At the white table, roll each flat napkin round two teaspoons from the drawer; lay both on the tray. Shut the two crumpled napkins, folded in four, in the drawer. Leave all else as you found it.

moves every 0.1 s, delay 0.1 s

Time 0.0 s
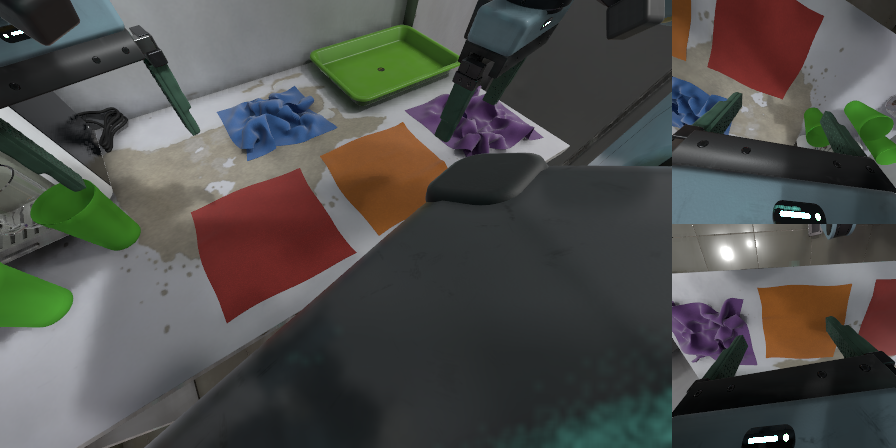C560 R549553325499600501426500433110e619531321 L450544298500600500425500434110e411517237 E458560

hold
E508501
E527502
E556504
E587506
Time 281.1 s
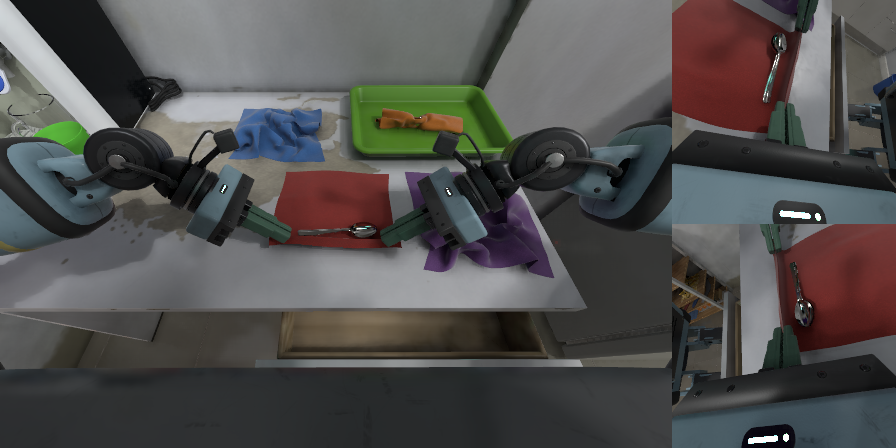C557 R522582298424563484499523597002e629539268 L483582298577562485500476403002e376555265 E500557

R500498506495500500500 L500498506495500500500
R500499507495500500500 L500499507495500500500
R500500508495500500500 L500500507495500500500
R500500508495500500500 L500500508495500500500
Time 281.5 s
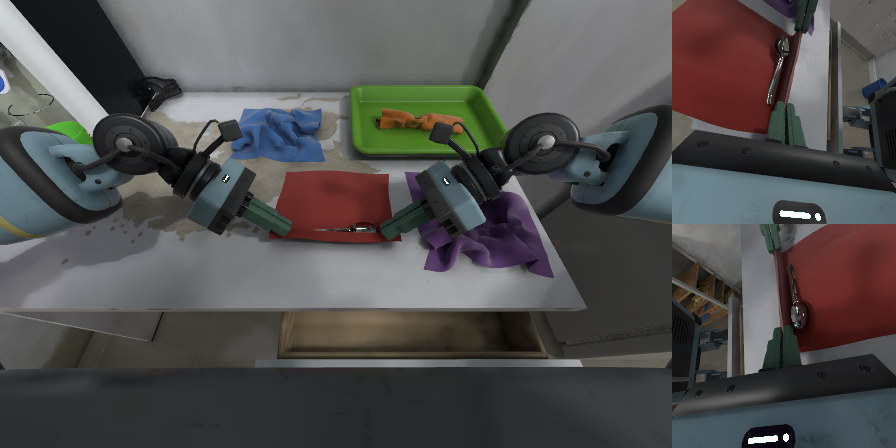C557 R522581300424562480499531595002e627540270 L483581301577561480500469405002e379556268 E500557

R500500508495500500500 L499500508495500500500
R500500508495500500500 L500500508495500500500
R499501509495500500500 L500501509495500500500
R500501510495500500500 L500502510495500500500
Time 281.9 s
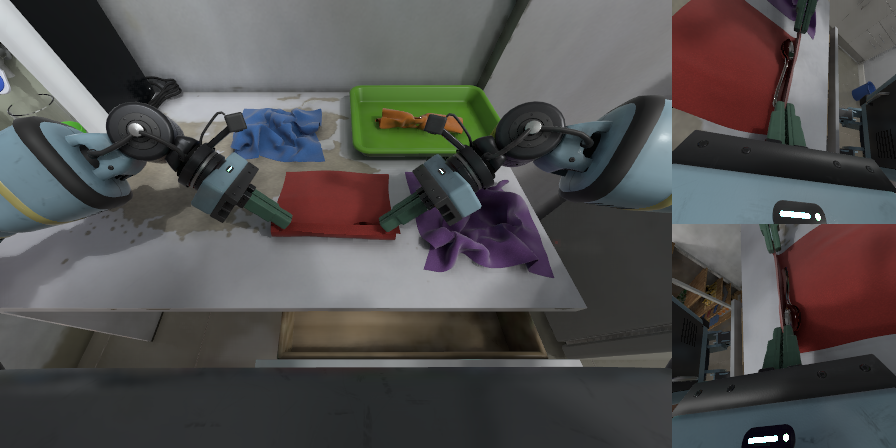C557 R521581304424560475499538592002e624541273 L483581305577559475500461408002e381556270 E500557

R500502511496500500500e493499507 L500502511496500500500
R500503512497500500500 L500503511497499501500
R500503511498501499500 L500503510498499500500
R500503508498500499500 L500503509498500500500
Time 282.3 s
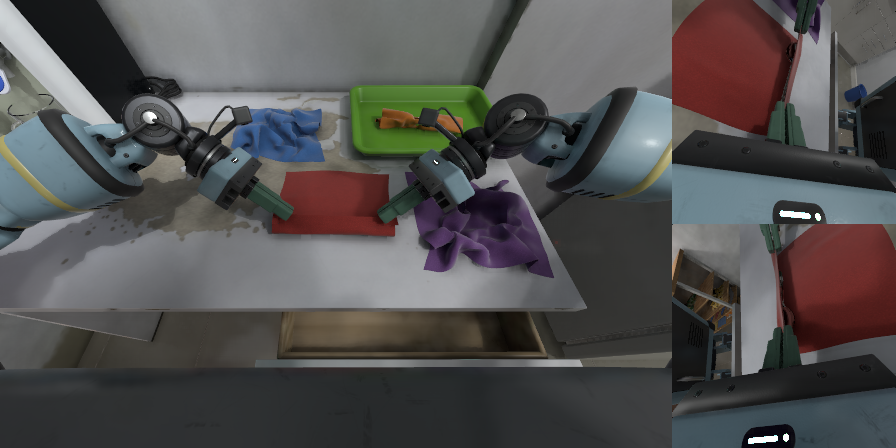C557 R521582309424558471499544590002e621541276 L483582310577558472501456410002e384557273 E500557

R500502506498500500500 L499502506
R500501504 L500501504499500500500
R500501502
hold
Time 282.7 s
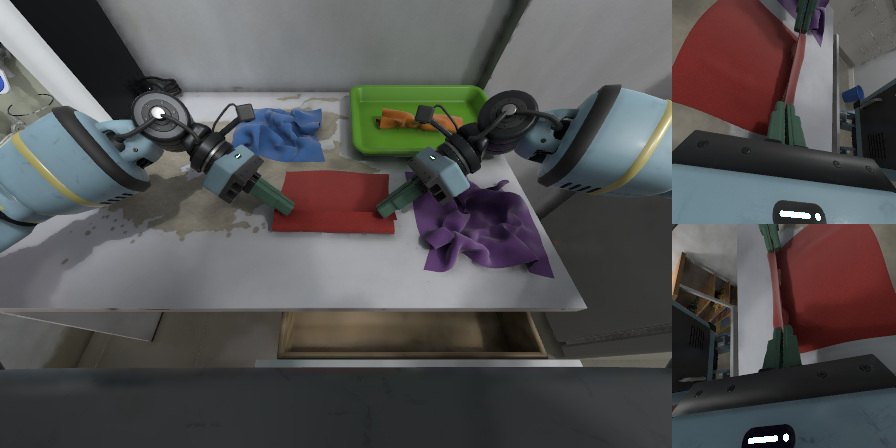C557 R521583311424558470500545589002e620542277 L483583312577557471500454411002e386558274 E500557

hold
hold
R500500500501500500500 L500501501501500500500
R500500500502500500500 L500501501502500500500
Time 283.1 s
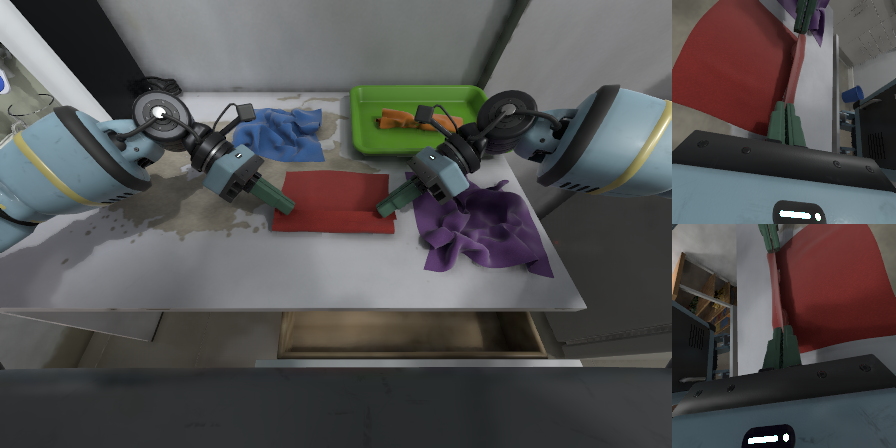C557 R521583312424558471500545589002e620542277 L483583312577557471500455411002e386558274 E500557

R500501500504500500500 L500501500504500500500
R500501501505500500500 L499501500505500500500
R500501501505500500500 L500501501505500500500
R500501501504500500500 L500501501505500500500
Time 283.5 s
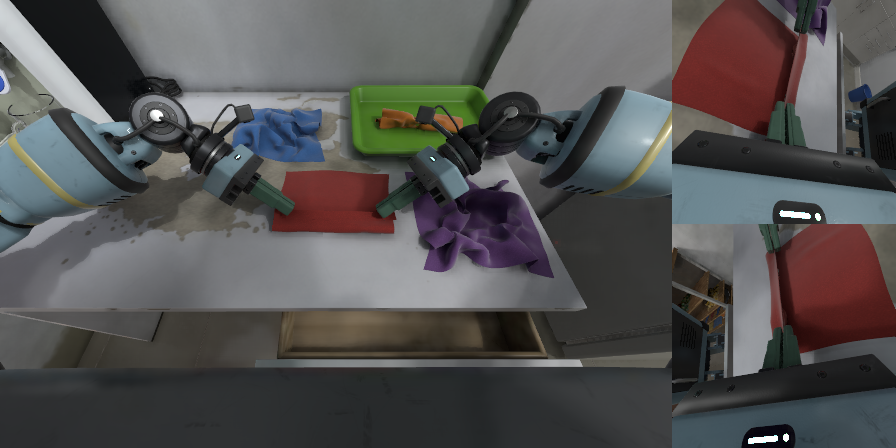C557 R521584312424560475500539592002e621542276 L483584313577559475500461408002e385558273 E500557

R501501500504500500500 L500501501504500500500
R501501500505500500500 L500501501504500500500e497495499
R500501501505500500500 L500502500505500500500e496496498
R500502501505500500500 L499501501505500500500
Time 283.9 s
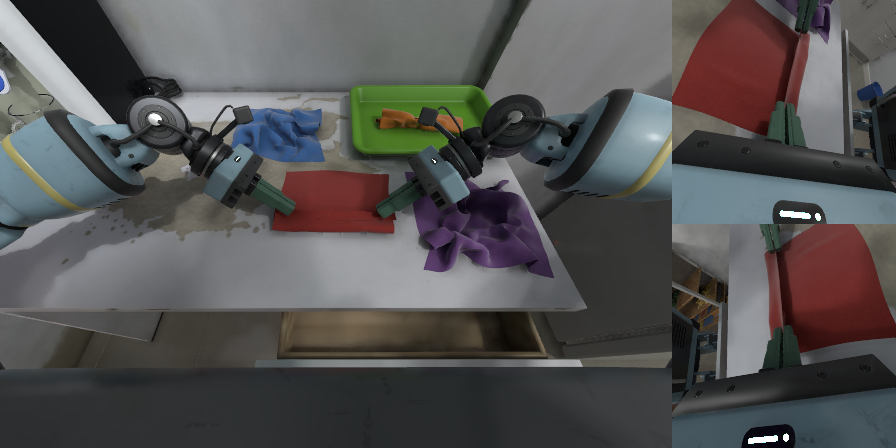C557 R521584312424561479500532595002e622541275 L483584313577561479500468405002e383556272 E500557

R500502501505500500500 L499502501505500500500
R500501500504500500500 L500501501505500500500
R500501500504500500500 L500501500504500501500
R500500501503500500500 L500500500503500500500
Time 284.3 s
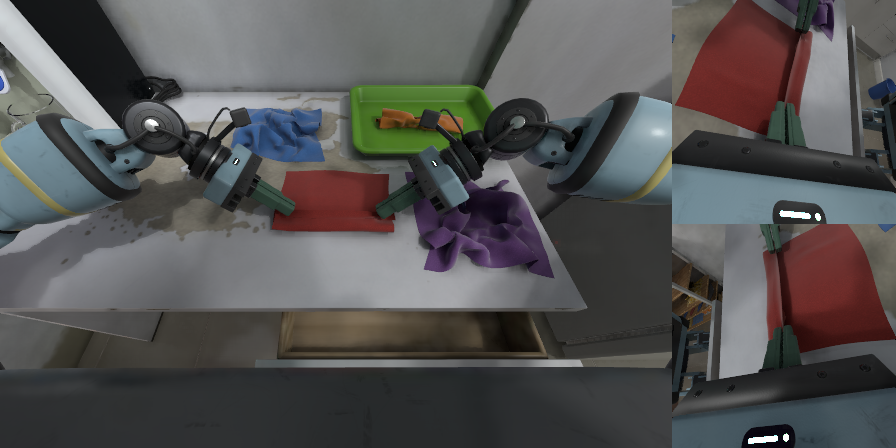C557 R521585312424563483500525597002e623541274 L483585313576562484500474403002e382556271 E500557

R501500500 L500500500502500500500
hold
hold
hold
R500500500500500500514 L499500501500500500514
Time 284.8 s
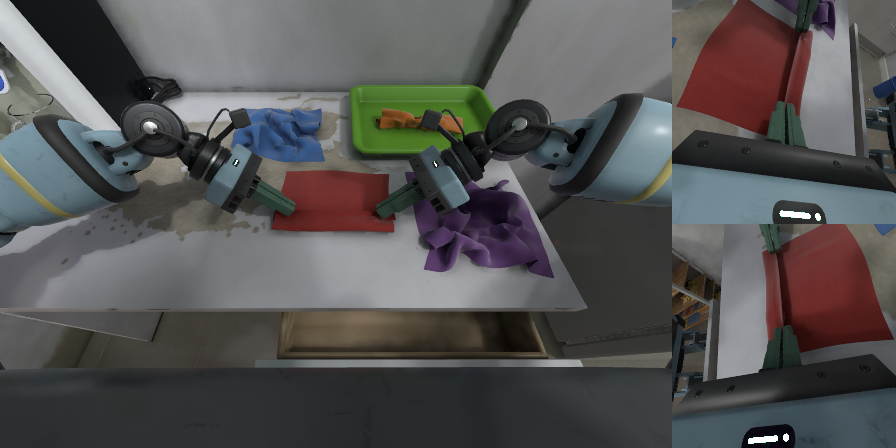C557 R522585312424563484499525597002e623541274 L483585313576563485500476403002e382556271 E500557

R500500500500500500512 L499500501500500500512
L500500500
hold
hold
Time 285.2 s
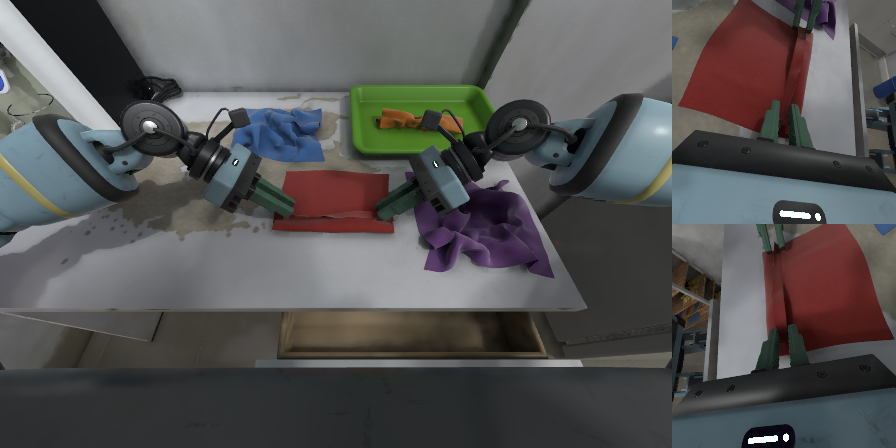C557 R522585312424563484500525597014e623541274 L482585313576563485500476403014e382556271 E500557

hold
R500500500501500500500
R500501501502500500500 L500500500501500500500
R500501501502500500500 L500500501502500500500
R500501501503500501500 L500501501503500500500
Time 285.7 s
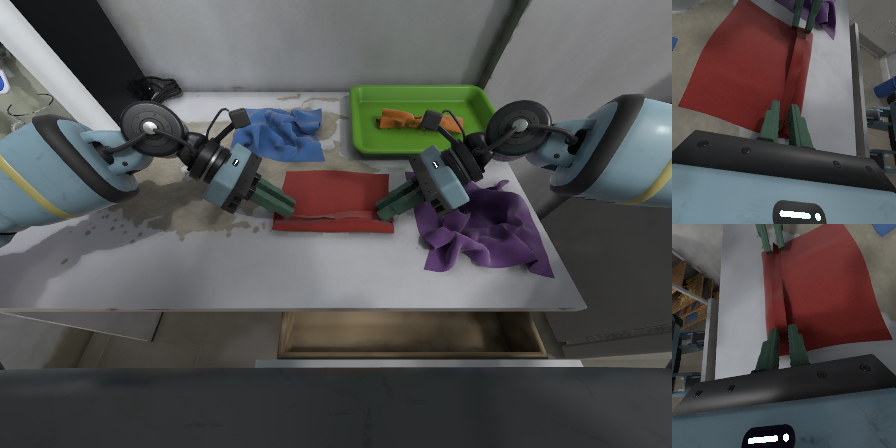C557 R522585312424563485499522597014e624541274 L483585313576563486500477403014e382556271 E500557

R500500501504500501500 L500501501504500500500
R500500501504500500500 L500501501504500500500
R499501501503500500500 L500500501504500500500
R499501501503500500500 L500500501504500500500
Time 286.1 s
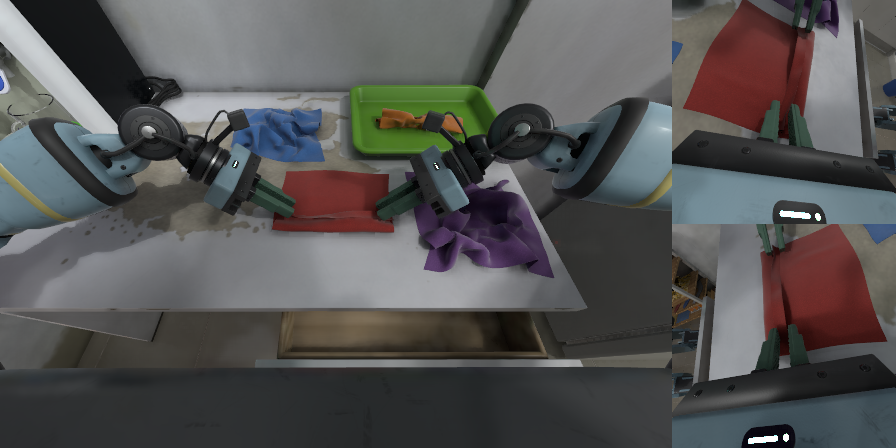C557 R521585313423563489499517599014e624541273 L483585314577563489500483401014e381556270 E500557

R500501501504500500500 L500501501504500500500
R500501501504500500500 L500501501503500500500
R500501501504501500500 L500500501503500500500
R500501502504501500500 L500500501504500500500
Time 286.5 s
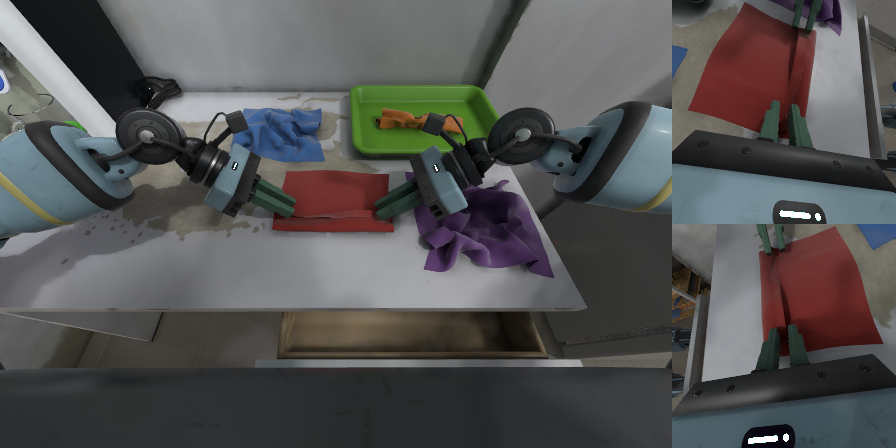C557 R521586313423564493500511599014e625541272 L483585314577564493500488401014e381556269 E500557

R500501502504500500500 L500501501504500500500
R500501501504500500500 L500501502504500500500
R500501502504500500500 L500501503504500500500
R500500503503500500500 L500500503503500500500
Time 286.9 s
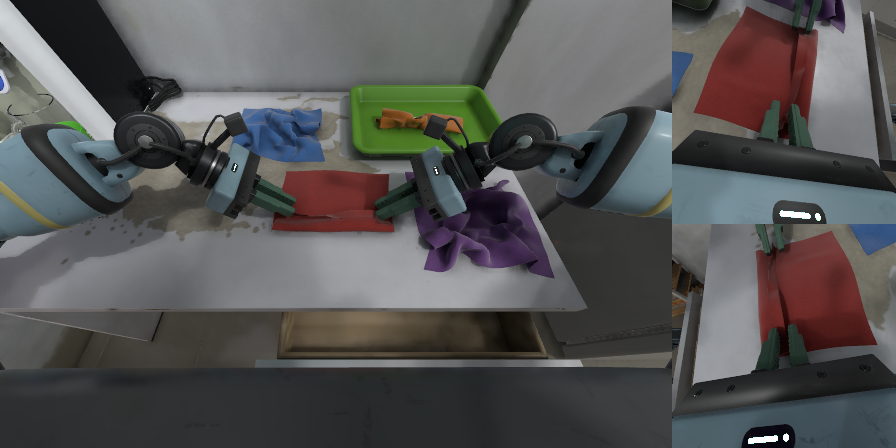C557 R521586314423564497500505600014e626541271 L483586315577564497500495400014e380556269 E500557

R500500507503500500500 L500501506503500500500
R500501510e497498503 L500501509
R500501510502500500500e496498504 L500501510502500500500
R500500509e497500503 L500501510
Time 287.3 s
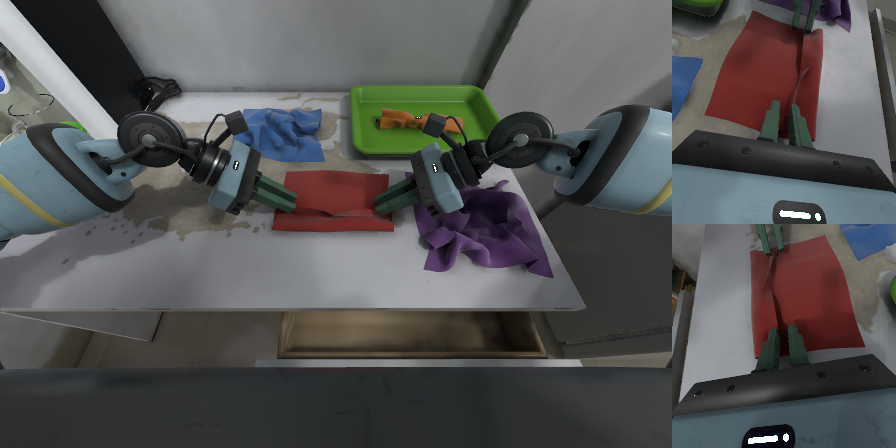C557 R521586318423564499500501600014e625541273 L483586318577564499500498400014e381557270 E500557

R500500508501500500500e498501502 L500501507501500500500
R500500505501500500500e498500502 L500500505
R500501502
hold
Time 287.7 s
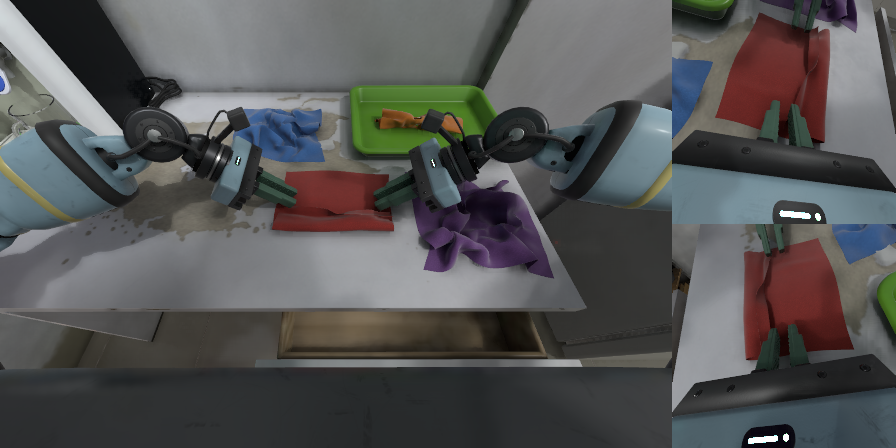C557 R521586320423564500500500600014e624541273 L483586321577564500500499400014e382557271 E500557

hold
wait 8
R500498501500500500510 L500498501501499500510
R500497503 L500497503501499501500
R500495505500500499500 L500495505500500502500
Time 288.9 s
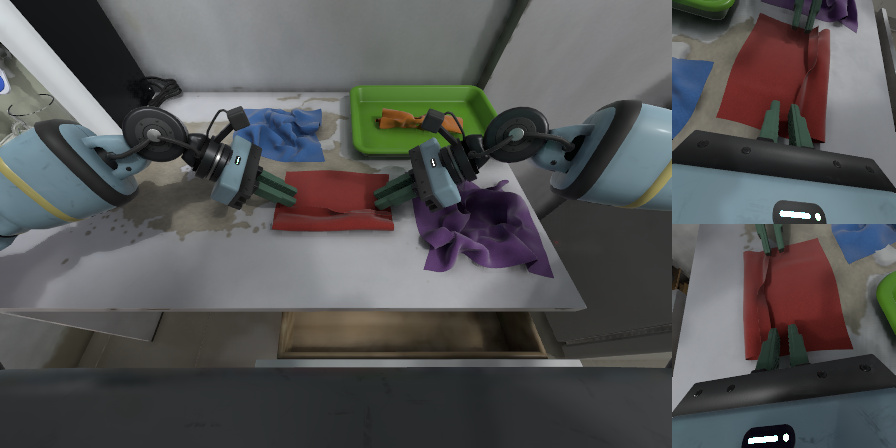C557 R521586321423564500500500600023e624541274 L483586321576564501501500400022e382557271 E500557

R500494506500500497500 L501494507500500502500
R501494509500500497500 L501493510500500503500
R501495512500500496500 L502495513500500504500
R501497514500499496500 L502497516500500504500
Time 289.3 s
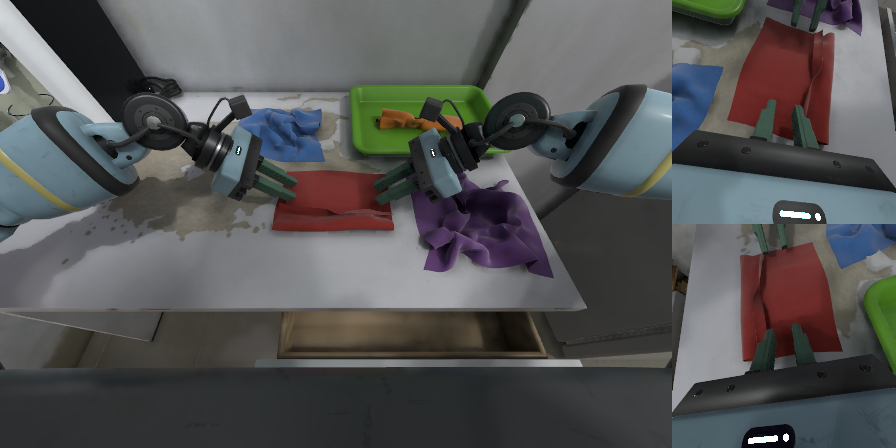C557 R522584324426567500500500600024e621539276 L483583325574568501501500400024e385554275 E500557

R501499516500500496500 L502499517500500504500
R501500517500500495500 L502499518500500504500
R501500517500500495500 L502500517500500504500
R501502515500500496500 L501502516500500504500
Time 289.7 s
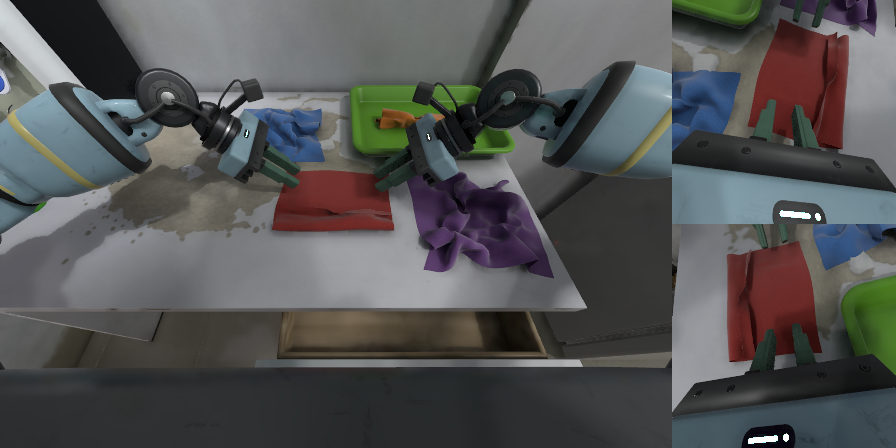C557 R522583331431572499499500600024e616537280 L484583333569572501501500400024e391553280 E500557

R501504514500500496500 L501504515500500504500
R500506511500500497500 L501505512501500504500
R499506509501500498500 L500506509501500503500
R500505506501500498500 L499505506
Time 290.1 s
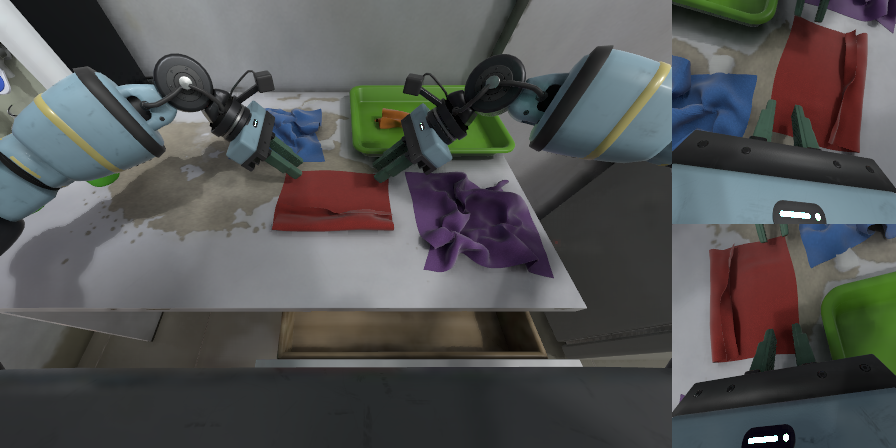C557 R522585337434575499499500600024e612537283 L484585338565576501501501400024e395552283 E500557

R500503504 L500503504500500501500
hold
hold
L500500500
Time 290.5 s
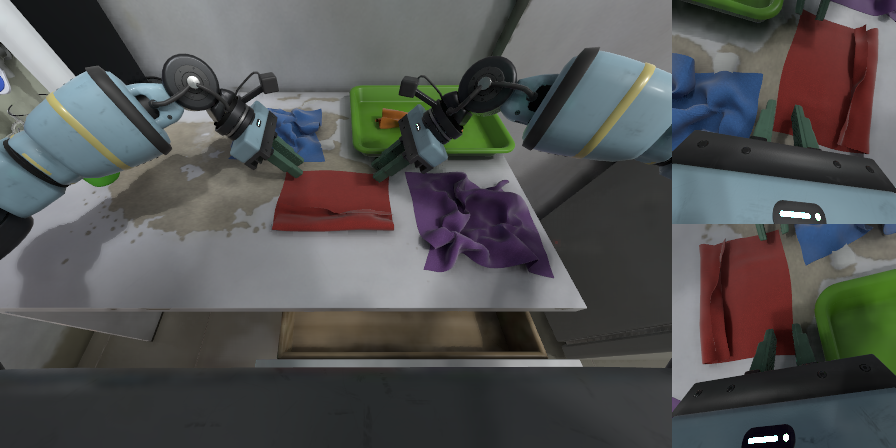C557 R522586338435576500499500600024e612537284 L484586340564577501501500400024e396552283 E500557

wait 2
R501503500499501499500 L500503500
R501505500 L500506499
R500504500 L500505499
hold
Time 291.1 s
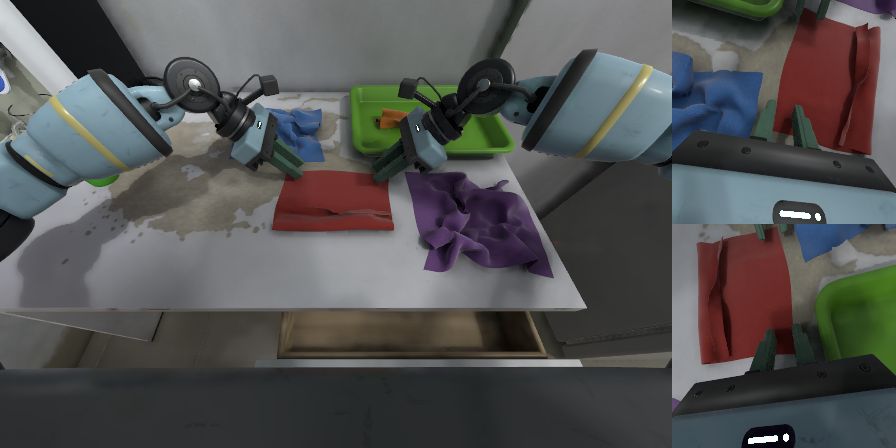C557 R522587338436577500500501600024e611538284 L484587340564577501501500400024e396553283 E500557

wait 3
R500501500 L500501500
R500502500 L500502500
R500502500 L500502500
R500502500 L500502500
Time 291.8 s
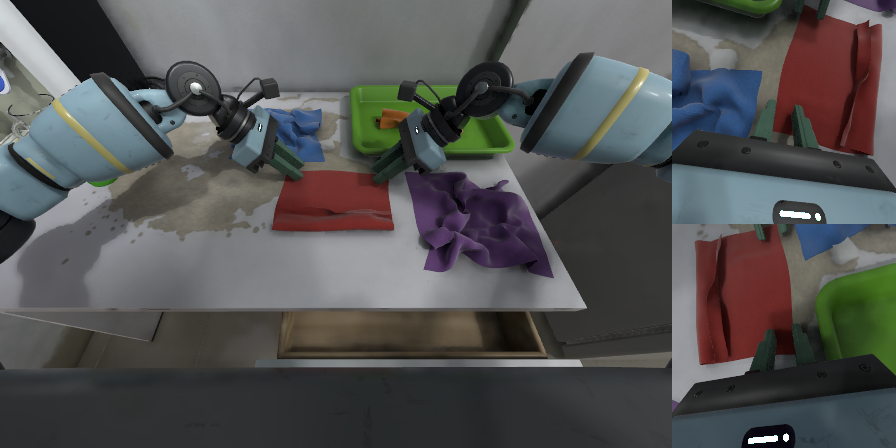C557 R522588338436577500500500600024e611538284 L484588340564577501501500400024e396553283 E500557

R500503500 L500503500
R500503500 L500503500
R500503500
R500503500500500500497 L500503500499500500497
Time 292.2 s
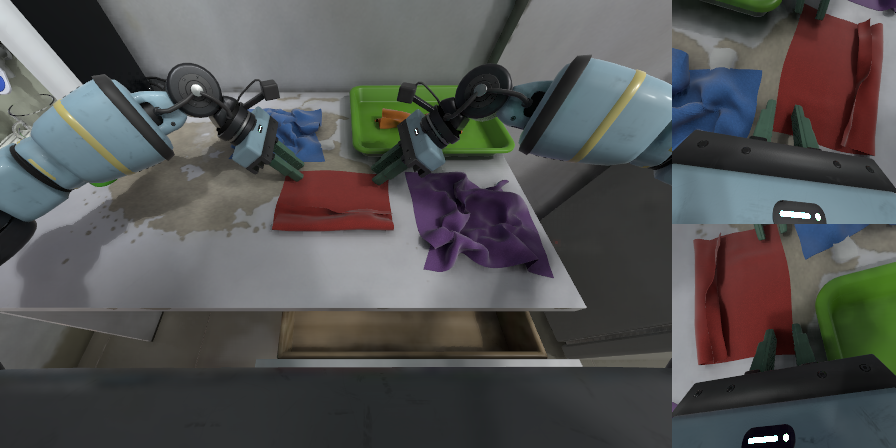C557 R522588338436577500500500600024e611538284 L484588340565576501501501400024e396553283 E500557

R500503499 L500503499
R500503498500500500497 L500503498500500501497
R500503497 L500503498500500501497
R500503497499500499497 L500503498500500500497
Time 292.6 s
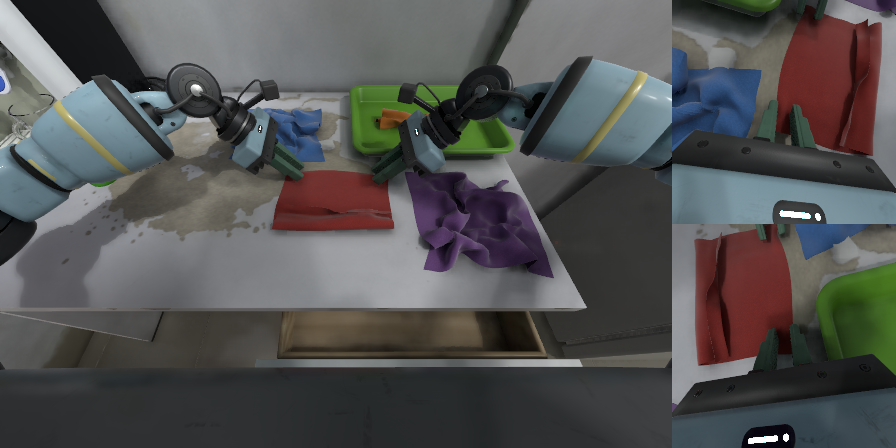C557 R522588338435576501500499600018e612538283 L484588339564577501501500400018e396553283 E500557

R500503497 L500503497500500500497
R500503497499499500497 L500503497500500500497
R500503496 L500503497500500501497
R500503497500500499497 L500503497500500501497
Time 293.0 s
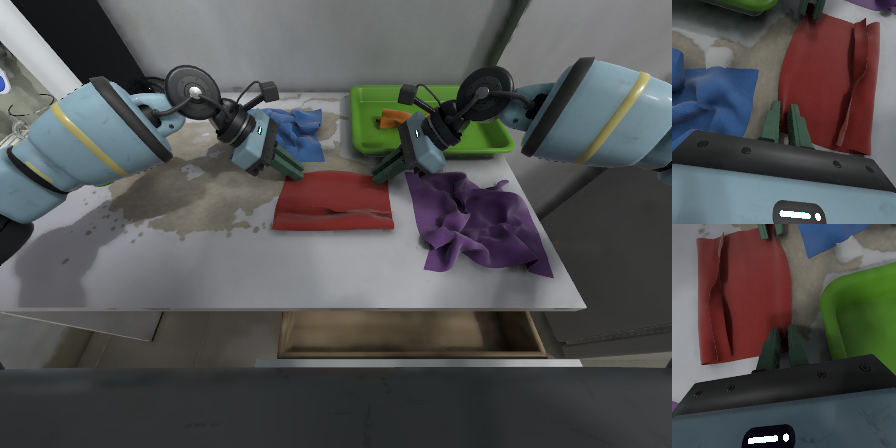C557 R522588337435576500500500600012e613538283 L484588338565576501501500400011e395553283 E500557

R500503498
R500503499500500500497 L500503500499500500497
R501503499499500500500
R501504500499500499497 L500503500500500500497
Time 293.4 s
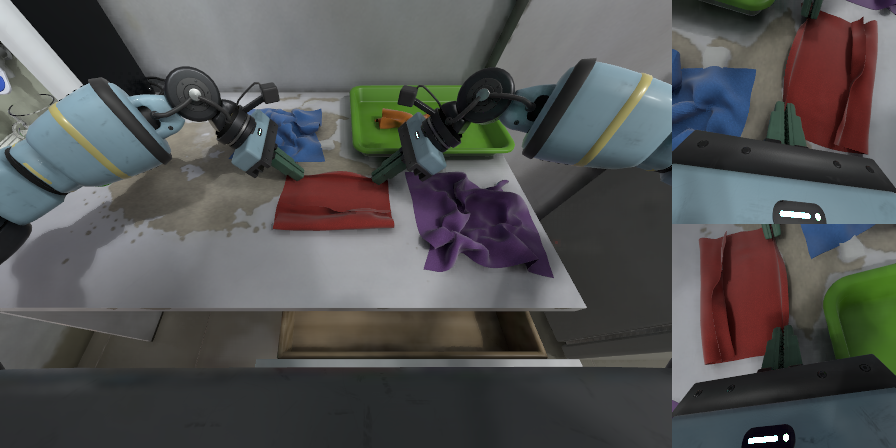C557 R522588336435576500500500600003e613538283 L484588338565576501501500400002e395553283 E500557

hold
L499503500
L499503500499500501506
hold
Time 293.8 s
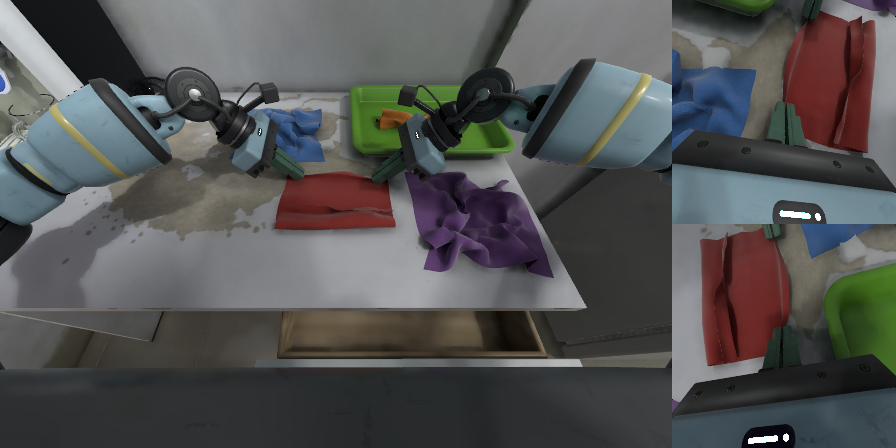C557 R522588336436577500500500600002e613538283 L484588338565576501501500400002e395553282 E500557

R501504500500500500506
hold
hold
hold
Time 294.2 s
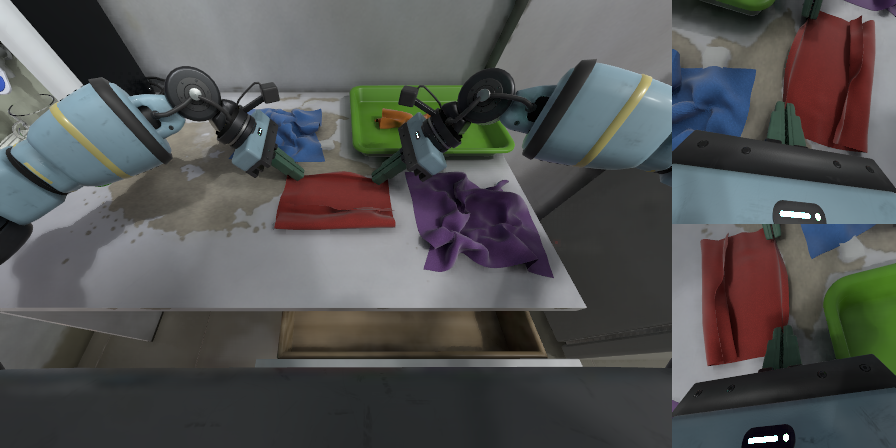C557 R522588336435576500500500600002e613539283 L484588338565576501501500400002e395553283 E500557

R501502499 L499501500501500501500
R501500499501500499500 L499499499
R500496498502500499500 L499495498502500500500
R500491498502500499500 L500490498503500500500
R501488497503500500500 L500486496504500500500
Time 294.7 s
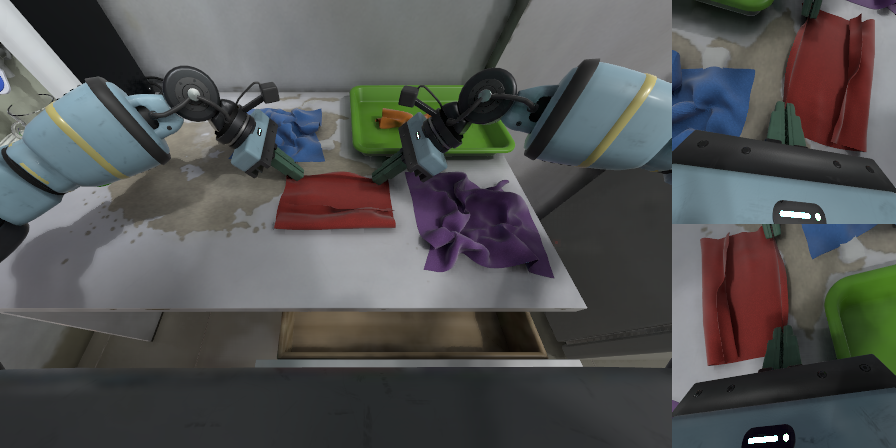C557 R522587335436577501500498600002e614537282 L484587337564577502501502400002e394552282 E500557

R501487495505500500500 L500485494505500500500
R500486494505500501500 L500484493505500499500
R500485493505500502500 L499483492506501498500
R500486492506500502500 L500484490506501498500
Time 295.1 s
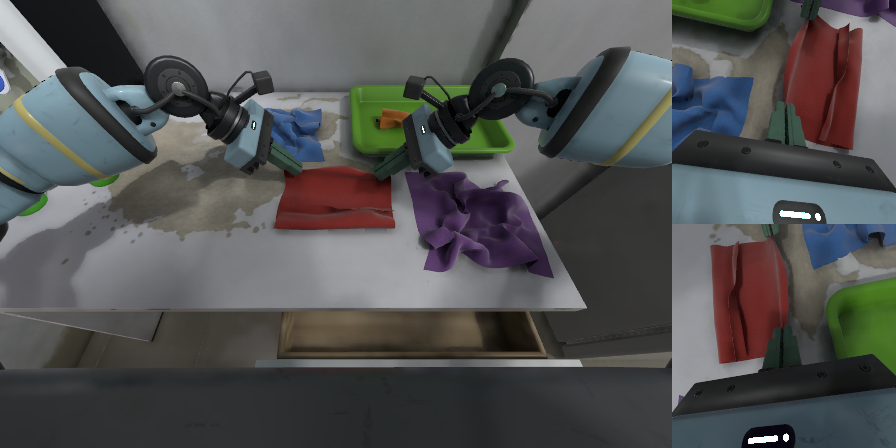C557 R522581333435576507500491600002e617534279 L484580334565576508501510401002e390550280 E500557

R500487491506499502500 L500486488506500498500
R500489489505499502500 L500487487506500498500
R500490487505500502500 L500489486506501498500
R500490486506500502500 L500490485505501498500
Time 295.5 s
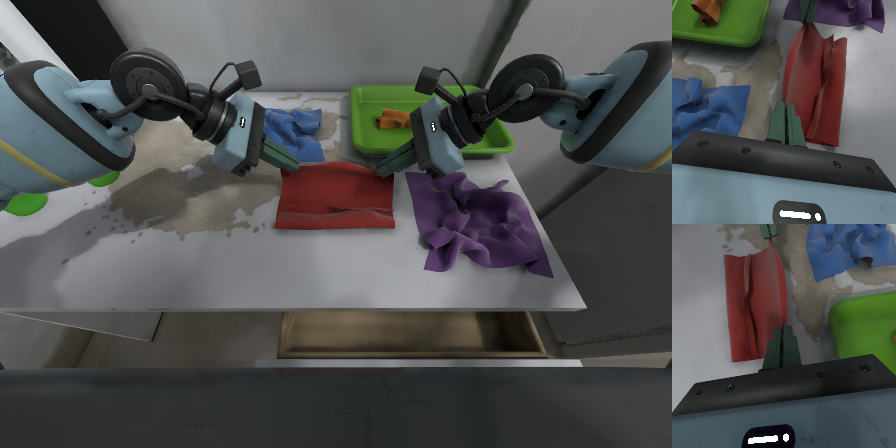C557 R522576328433573513499482598002e622533275 L484574329567572515501520402002e385549276 E500557

R501491486506499502500 L500491484505500498500
R500493485505499502500e511495489 L500493483505500498500
R500495484504499502500 L500496482504501498500
R500496484504499502500 L500497482504501498500
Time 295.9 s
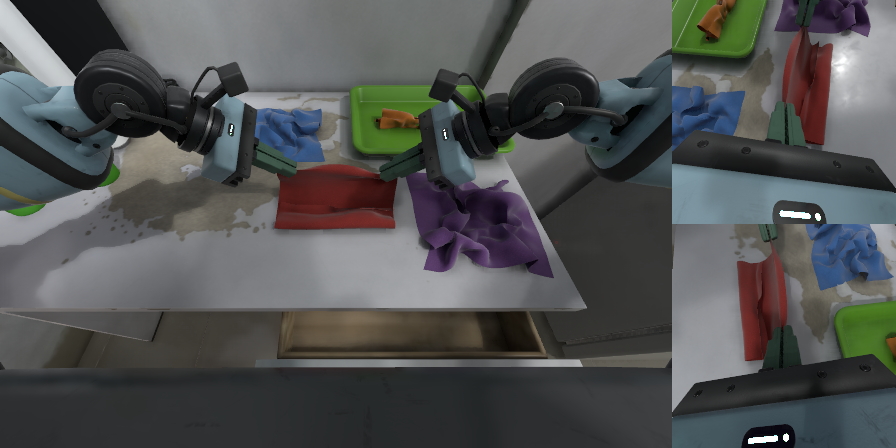C557 R522572322431570519499474596002e627531271 L484570321569569520501527404002e380548271 E500557

R500498483504499502500 L500498482504501498500
R501500483503500502500 L500500482503501498500
R501502483502500502500 L500503482502501499500e490499490
R500505484502499502500 L500506482501501498500
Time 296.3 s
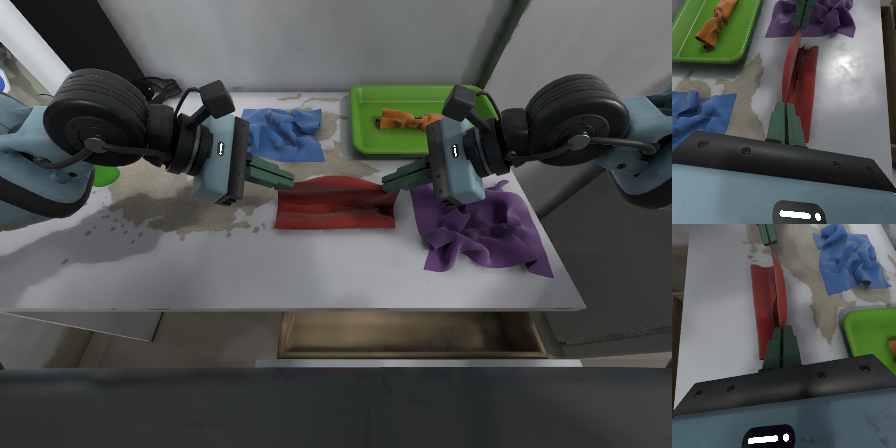C557 R523571314428566522500468595002e630532266 L484570313572566523501532405002e376549267 E500557

R500507485 L500508484501501498500
R500508485501499501500 L500510485
R500509486501499502500 L500512485501500499500
R501511488 L500513487
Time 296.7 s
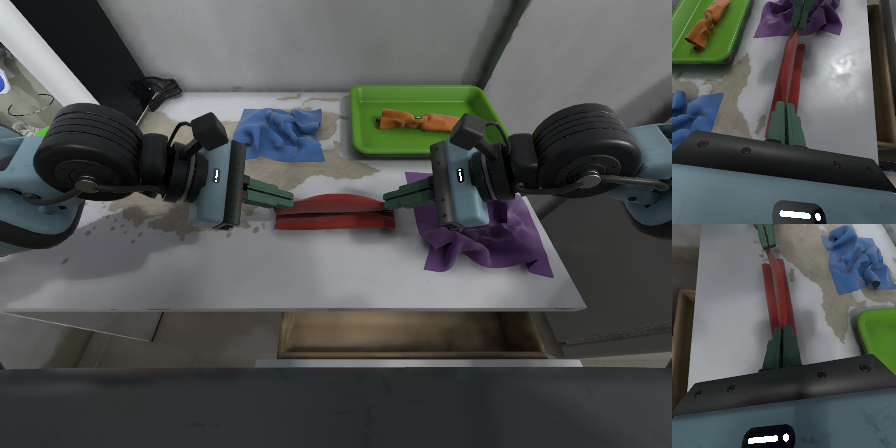C557 R523574308427564522499466594002e633534263 L484574306573564523500534406002e373551263 E500557

R501512490e501502497 L500514490
R500511492 L500512493
R500508494 L500510493
R500506496 L499507495
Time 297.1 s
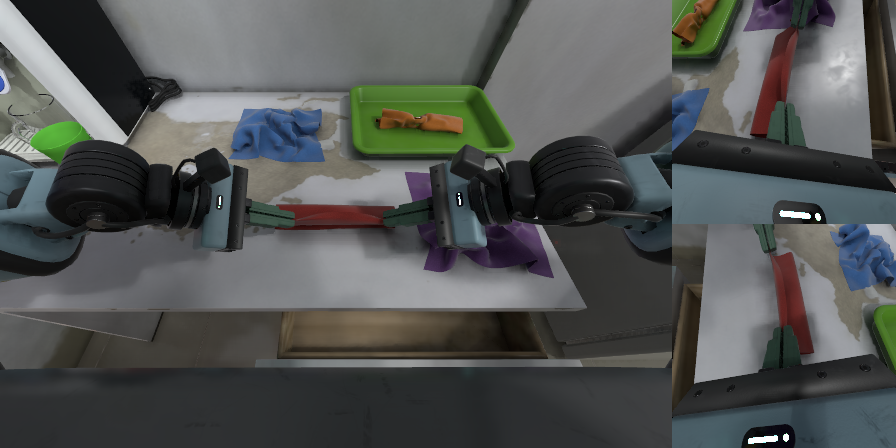C557 R523579304426564522499466594002e634535262 L484579302574563524501534406002e372553260 E500557

R500504497 L499505497
hold
R501501500
hold
